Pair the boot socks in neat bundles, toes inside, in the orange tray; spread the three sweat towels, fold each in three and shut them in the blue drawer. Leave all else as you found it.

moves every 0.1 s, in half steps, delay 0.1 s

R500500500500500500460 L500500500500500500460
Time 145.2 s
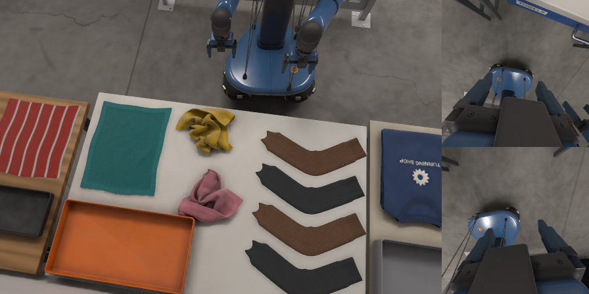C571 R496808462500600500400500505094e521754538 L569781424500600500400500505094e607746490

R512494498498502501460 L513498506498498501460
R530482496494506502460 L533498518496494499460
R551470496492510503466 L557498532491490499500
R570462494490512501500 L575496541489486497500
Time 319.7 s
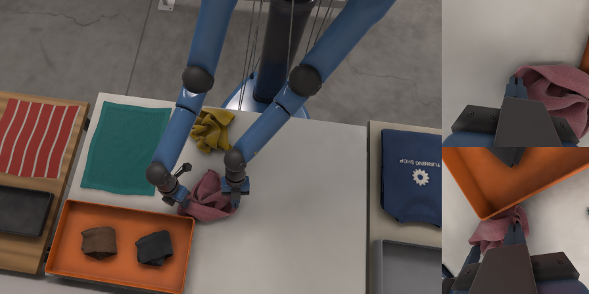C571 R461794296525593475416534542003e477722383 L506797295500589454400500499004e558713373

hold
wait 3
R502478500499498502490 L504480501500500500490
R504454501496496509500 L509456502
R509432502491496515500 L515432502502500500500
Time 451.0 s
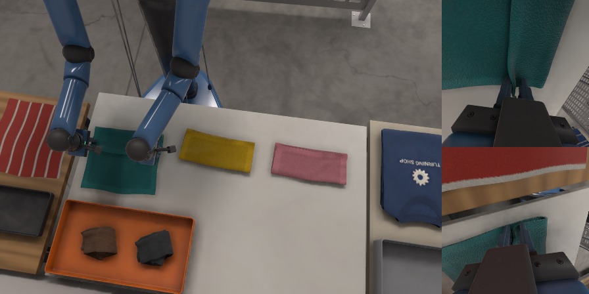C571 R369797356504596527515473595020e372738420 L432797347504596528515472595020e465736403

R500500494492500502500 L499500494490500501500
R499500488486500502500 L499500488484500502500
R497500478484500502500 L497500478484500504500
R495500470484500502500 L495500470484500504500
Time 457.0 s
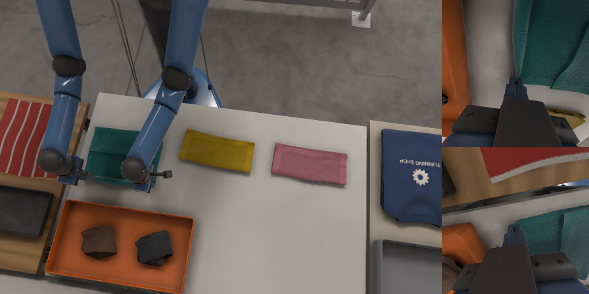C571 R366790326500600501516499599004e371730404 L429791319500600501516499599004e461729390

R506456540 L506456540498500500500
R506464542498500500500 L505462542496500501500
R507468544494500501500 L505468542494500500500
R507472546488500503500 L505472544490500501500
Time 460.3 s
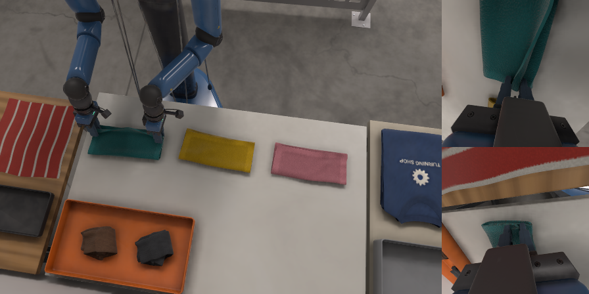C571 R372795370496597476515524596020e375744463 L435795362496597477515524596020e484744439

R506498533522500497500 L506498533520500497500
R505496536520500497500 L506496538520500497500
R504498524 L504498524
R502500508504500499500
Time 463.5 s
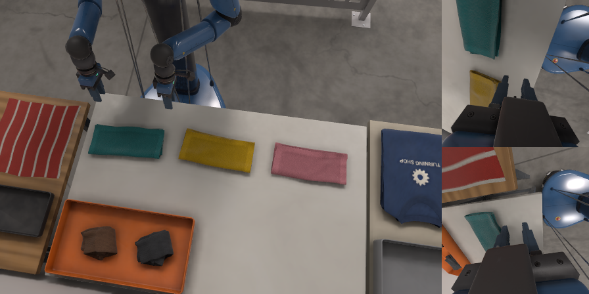C571 R381779406496596473515527595030e379737501 L450779397496596473515527595030e507740469

B444516499
B442517500
R500500498 B443517500
B446516499
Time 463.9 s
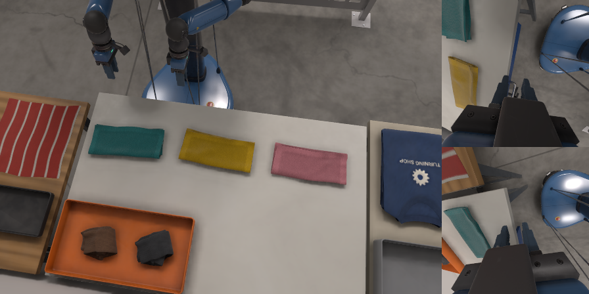C571 R392778428496596473515527595030e391737525 L460778419496596473515528595030e519740493

B451515499
B457513500
B465510500
B476507500
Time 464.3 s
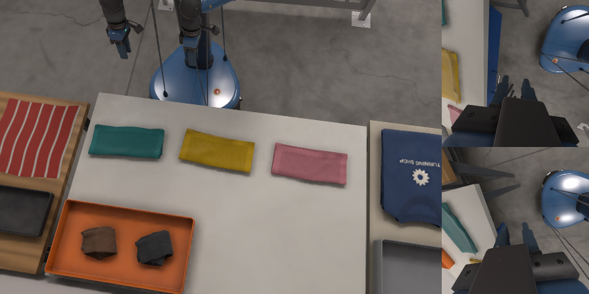C571 R402778450496596473516528595030e400737544 L471778441496596472515528595030e528740512

B488504500
hold
hold
hold
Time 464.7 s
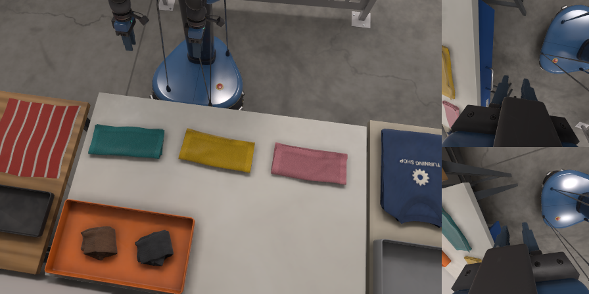C571 R404778452496596473516527595030e401737547 L472778443496596473515528595030e529740514

hold
hold
hold
hold
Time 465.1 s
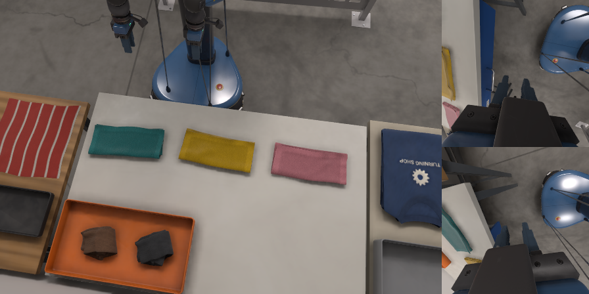C571 R403778452496596473516527595030e401737546 L472778443496596473515528595030e529740514

hold
hold
hold
R500502500 L500504500
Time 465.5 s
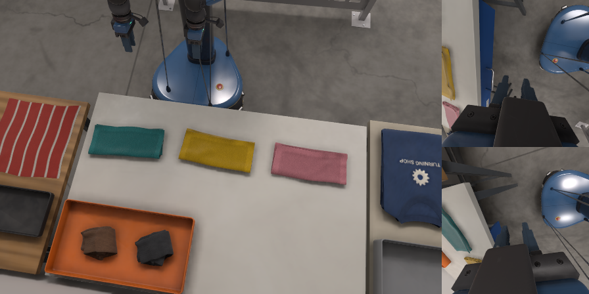C571 R403778452496596473516527595030e401737547 L472778443496596473515527595030e529740514

R500514502e500514500 L500514502e500514500
R500530502e500532500 L500528502e500532500
R500542500e500542500 L500542500e500542500
R500550498e500542502 L500552498e502542501
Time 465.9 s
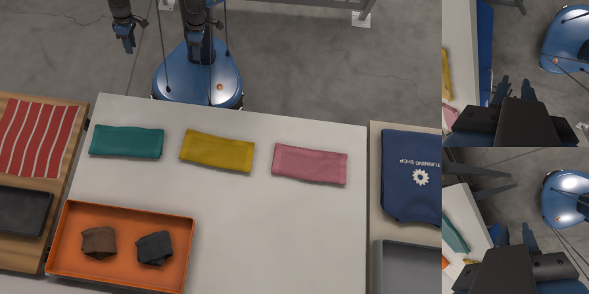C571 R404783453496596473516527595030e401743547 L472783443496596473515528595030e529746514

R500550500e500540502 L500550500e502540501
R500540500e500540500 L500540500e500540500
R500538502e500540500 L500536500e500540500
R500540502e500540500 L500538500e500540500
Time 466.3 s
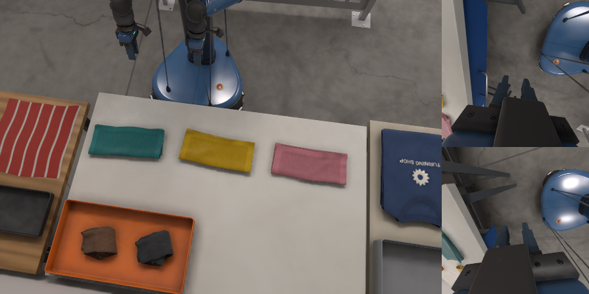C571 R404795452496596473516527595030e401752547 L472795443496596473515527595030e529755515

R500538500e500540500 L500538500e500540500
R500536500e500540500 L500538500e500540500
R500534500e500540498 L500534500e500540498
R500524500e501538498 L500522500e498538499
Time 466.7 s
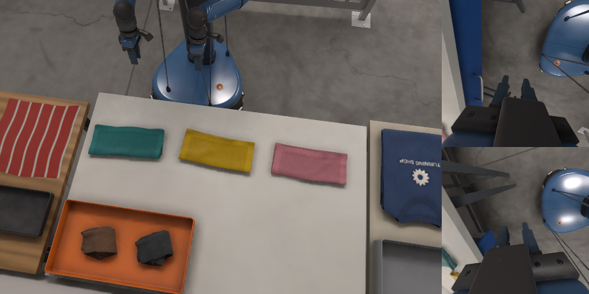C571 R404803453496596473516527595030e401761547 L472803443496596473515527595030e529764515

L500508500
hold
hold
hold
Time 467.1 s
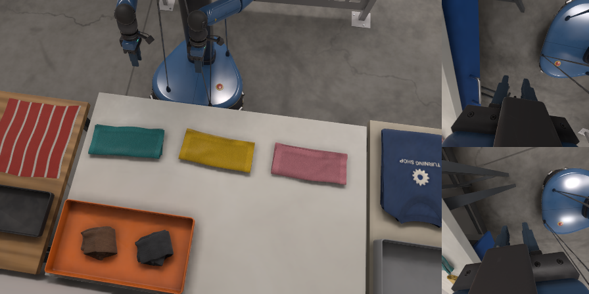C571 R404804452496596473516527595030e401764547 L472804443496596473515528595030e529766514

hold
L512502484494500501506
L528506466486500502500
L541508450478500504500
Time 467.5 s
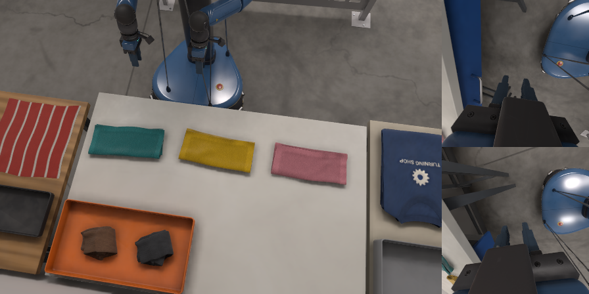C571 R403805452496596473516527595030e401764547 L475805439495595468515532593030e529765517

L550508438472500505500
L555508432470500506500
L555510432470500504500
L553510433470500504500
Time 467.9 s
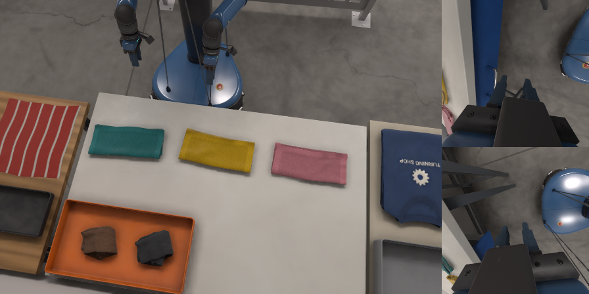C571 R404805453496596473516527595030e401764547 L486807425492586449514552585036e525763527

L551508435470500504500
L542506448476500504500
L530504465484498502500
L516500481490498501500
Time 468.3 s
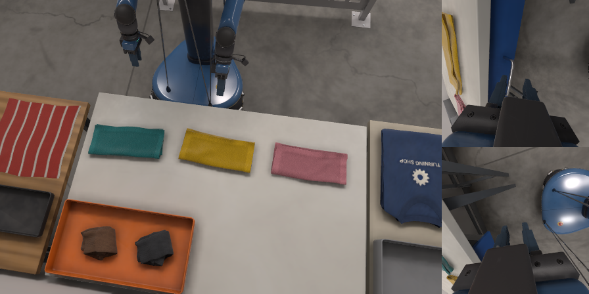C571 R404805452496596473516527595030e401764547 L496809413490575435512566574036e516763530

L505500495
hold
hold
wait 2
L500500498
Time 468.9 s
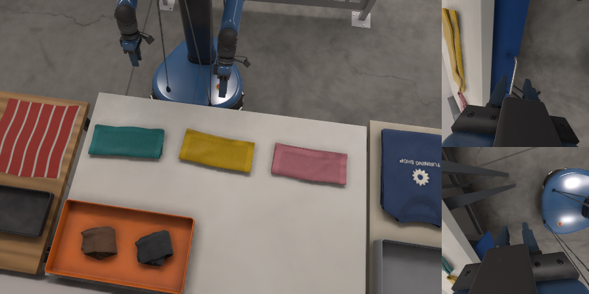C571 R404805452496596473516527595030e401764547 L496809413490574434512567573036e516763531

hold
hold
hold
L498508492500500500496
L497518482
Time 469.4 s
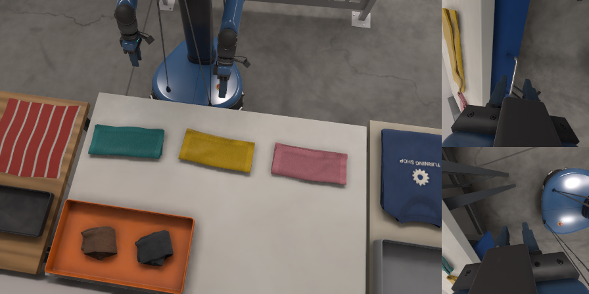C571 R404805453496596473516527595030e401764547 L496809413490574434512567573036e516763530

L495528472
L495536466
L495538466
L495538466
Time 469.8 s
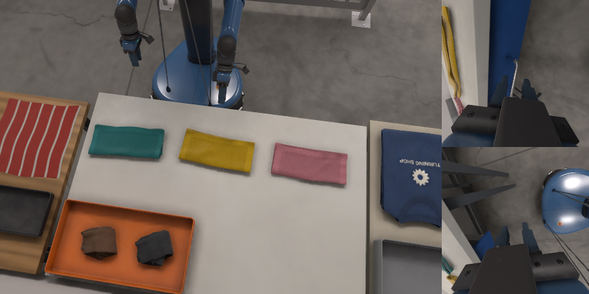C571 R404805452496596473516527595030e401764547 L495817405490574434512567573032e514766523

L495538466
L496536468
L497528474
L499518482
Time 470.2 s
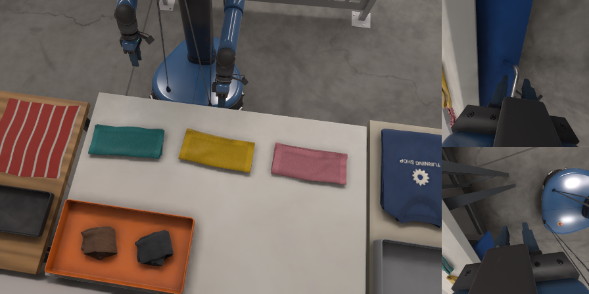C571 R404805452496596473516527595030e401764547 L494824399490574434512567573032e513768515

L500508492
L500502498
hold
hold
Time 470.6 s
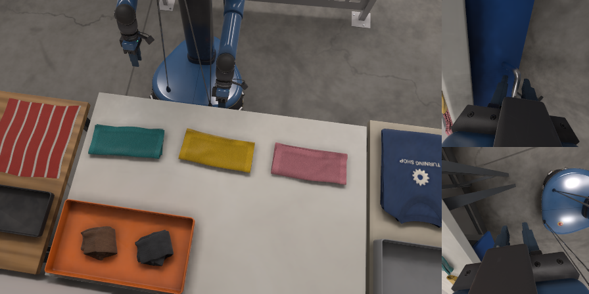C571 R404805452496596473516527595030e401764547 L494826397490574434512567573032e513768513

L500500500500500500468
hold
hold
hold
hold
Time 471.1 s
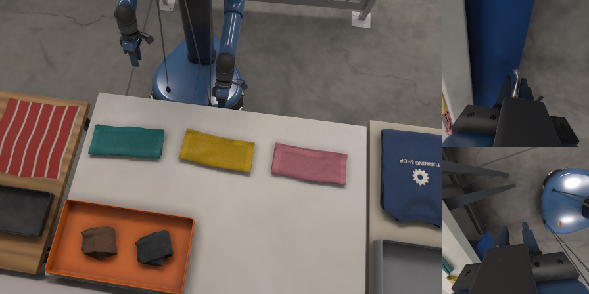C571 R404805452496596473516527595030e401764547 L494826397490574434512567573012e513768513

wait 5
L500500506
L501500510
L503500520
L503500528
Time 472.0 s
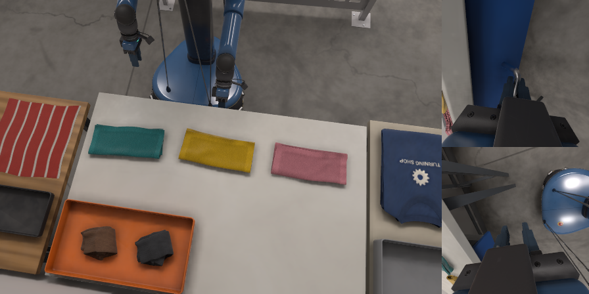C571 R404805452496596473516527595030e401764547 L494826397490574433511567573012e513768514

L506500538
L505500544502502499500
L507500550508502498500
L508500554512502499500
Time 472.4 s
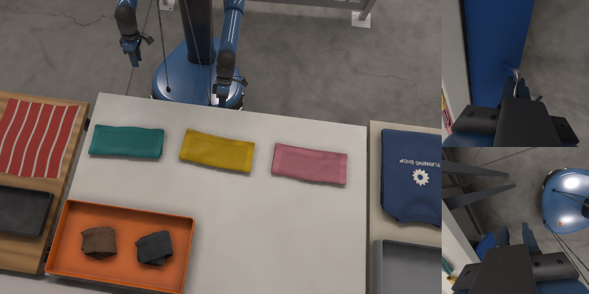C571 R404805452496596473516527595030e401764547 L495826403490575434512566574012e514767520

L509500558516502498500
L509500560518500497500
L510502562515500496500
L510502562515500496500
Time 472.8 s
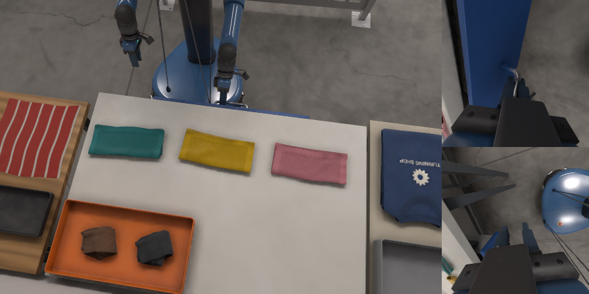C571 R403805452496596473516527595030e401764547 L497826413491581442512559580012e515765526

L510502562518500497500
L510502562518500497500
L510502562518502497500
L510502562518502497500
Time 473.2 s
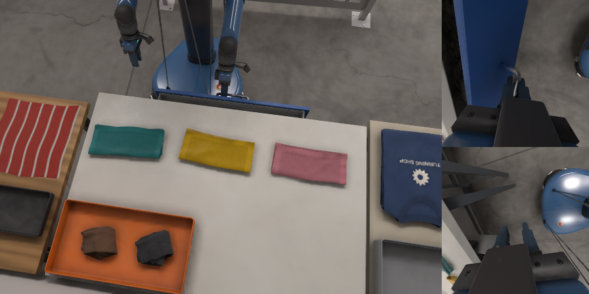C571 R403805452496596473516527595030e401764547 L498827423492586450513551585012e515763531

L510502562517500496500
L510502562517500496500
L510502562519500495500
L510504562519500495500
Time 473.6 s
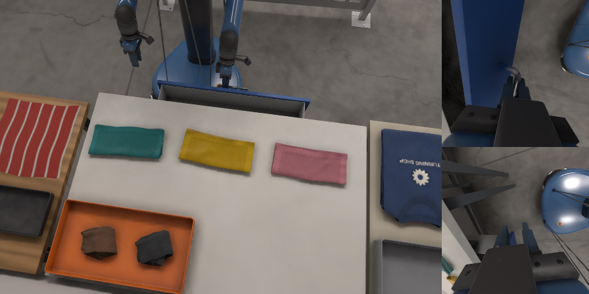C571 R404805452496596473516527595030e401764547 L500827432493590458514543589012e516760536

L509504560518502497500
L509504560518502497500
L508504556515500496500
L506504548514500497500
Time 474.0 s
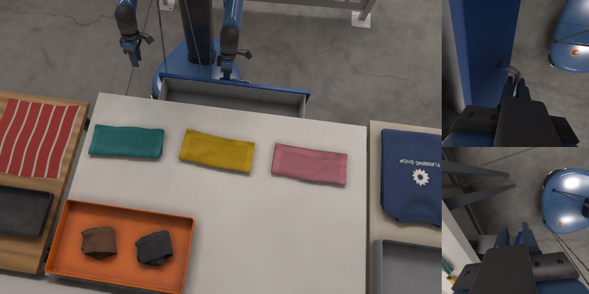C571 R403805452496596473516527595030e401764547 L501827443495594468514533593012e517758540

L505504534512502497500
L502504522
hold
hold
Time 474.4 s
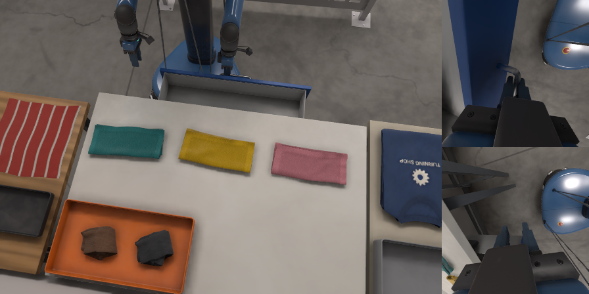C571 R404805452496596473516527595030e401764547 L502827445495595470515530594012e517758541

L501504520
L502504522
L502504522
hold
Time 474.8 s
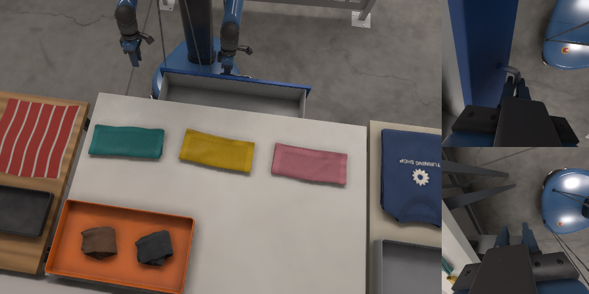C571 R404805452496596473516527595030e401764547 L502827446495595470515530594012e517757542

hold
hold
L503504526508500498500
L505504536510500498500
L504504532
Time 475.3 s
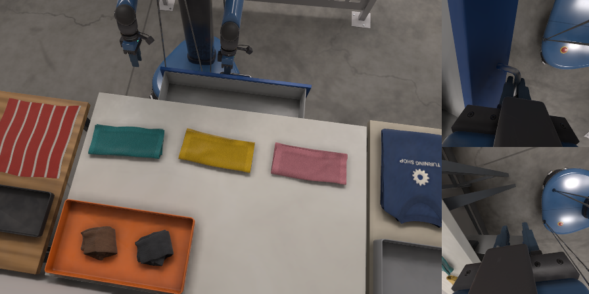C571 R404805452496596473516527595030e401764547 L502827448496596472515528595012e517756543

L502504522
hold
hold
L503504526508502498500
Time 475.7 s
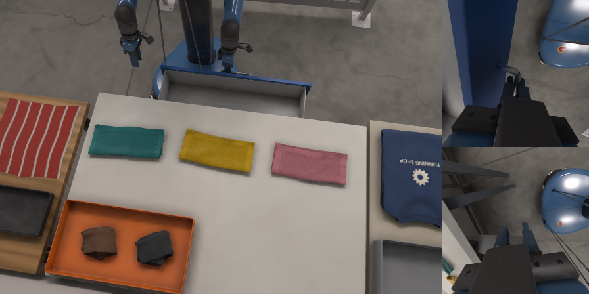C571 R404805452496596473516527595030e401764547 L502827449496596473515528595012e518756543

L503504536510502499500
L505504534510502499500
hold
hold
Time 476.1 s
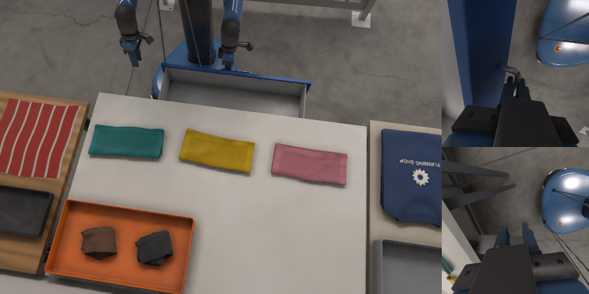C571 R403805452496596473516527595030e401764547 L503827452496597475515525596012e517755545

hold
L503504526508500498500
L503504536
L505504534
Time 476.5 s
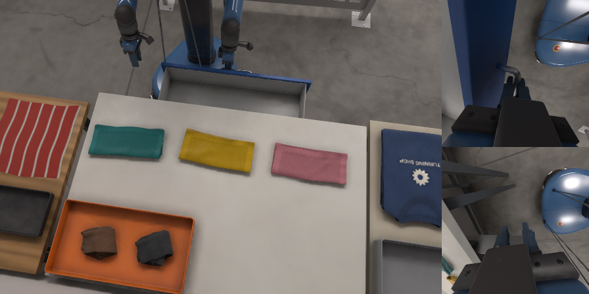C571 R404805452496596473516527595030e401764547 L503827455496597476515524596012e518754546

L502504522
hold
hold
L503504526508502498500
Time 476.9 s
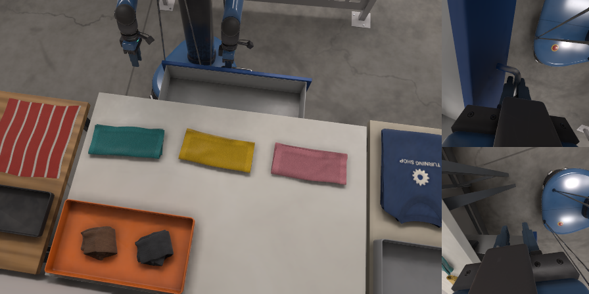C571 R404805452496596473516527595030e401764547 L503827455496597476515524596012e518754547

L505504536
L505504534
hold
hold
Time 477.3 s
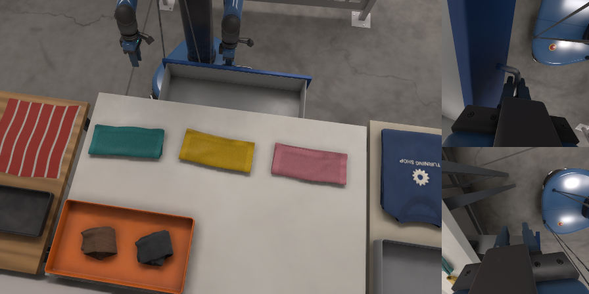C571 R403805452496596473516527595030e401764547 L504827458497597478515523596012e518752548

hold
L503504526508502498500
L503504536
hold
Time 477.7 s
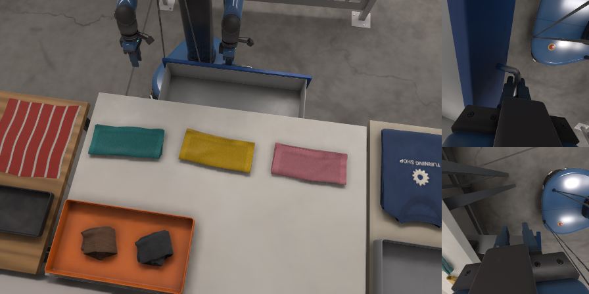C571 R404805452496596473516527595030e401764547 L504827460497598478515522596012e518751550

L502504524
hold
hold
hold
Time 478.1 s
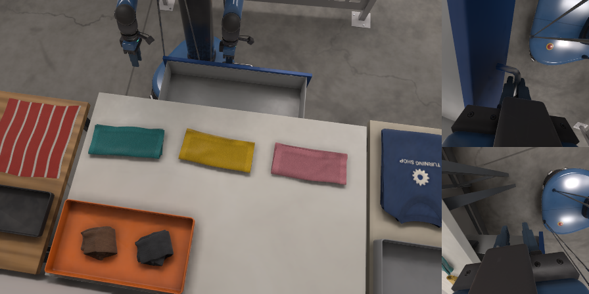C571 R404805452496596473516527595030e401764547 L504827461497598479515521596012e518751550

L503504526506500499500
L503504534508500498500
L502504532
hold
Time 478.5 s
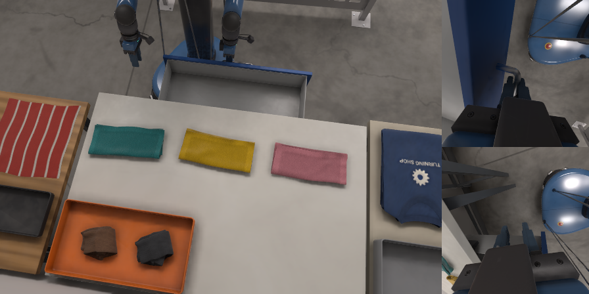C571 R404805452496596473516527595030e401764547 L505827463497598480515521597012e520750552

hold
hold
L503504526506502500500
L503504536508502500500
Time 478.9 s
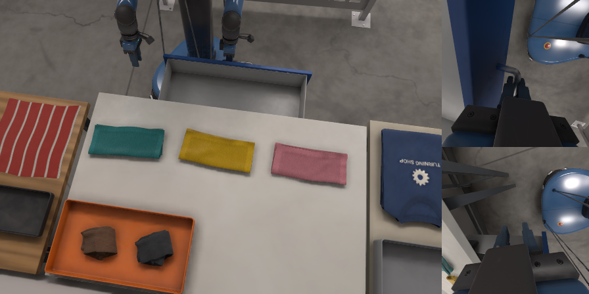C571 R403805452496596473516527595030e401764547 L505827465497598481515520597012e519749553

L502504532
L502504522
hold
L500504516
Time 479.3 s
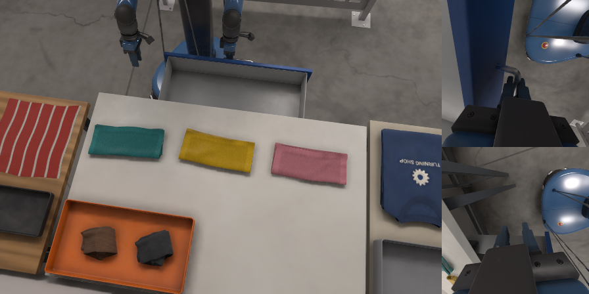C571 R403805452496596473516527595030e401764547 L505827466497598481515519597012e519748554

L501504518
L503504528508502500500
L503504536510502499500
L502504532
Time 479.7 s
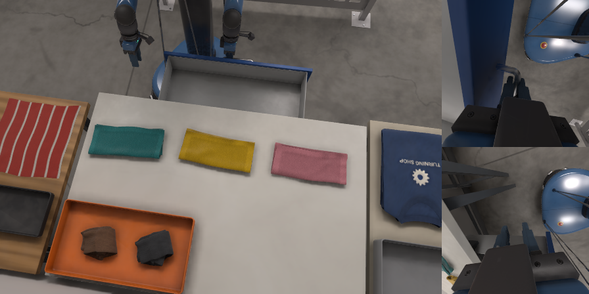C571 R403805452496596473516527595030e401764547 L506827468497598483515517597012e518747555

hold
hold
L500504516506500499500
hold
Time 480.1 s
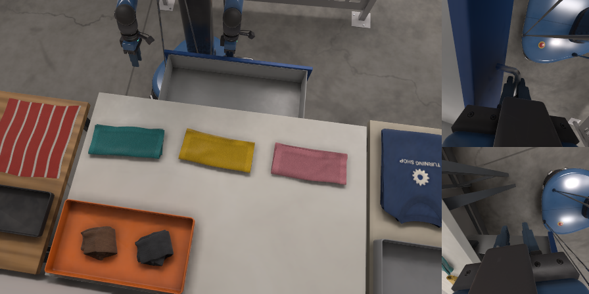C571 R404805452496596473516527595030e401764547 L506827469497599484515517597012e519747555

hold
L503504528508502498500
L504504538510502498500
L503504534510502498500
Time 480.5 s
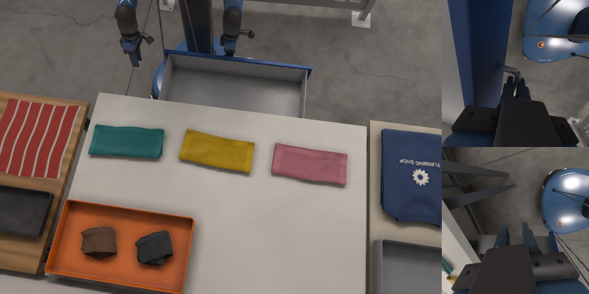C571 R404805452496596473516527595030e401764547 L506827471498599485515515598012e520746556

hold
hold
hold
L503506528510502499500
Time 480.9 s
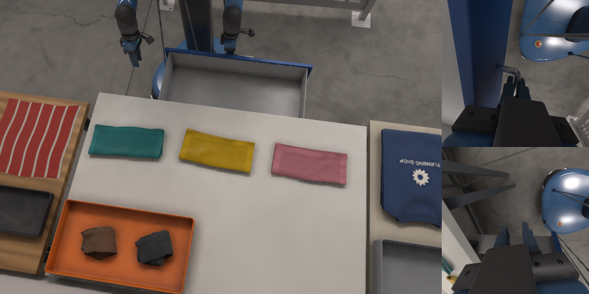C571 R404805452496596473516527595030e401764547 L506827472498599486515514598012e520746556

L503506536512500499500
L503506534
hold
hold
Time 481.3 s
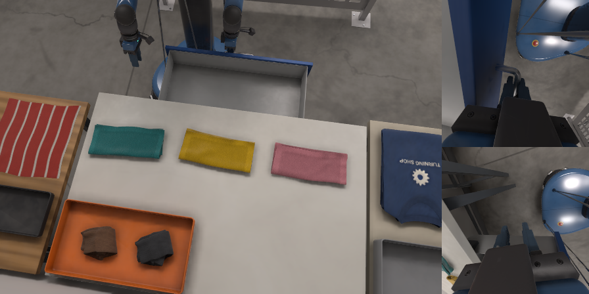C571 R404805452496596473516527595030e401764547 L507827475498599489515512598012e520745557

hold
L498506509506502500512
L498506500
L498506499
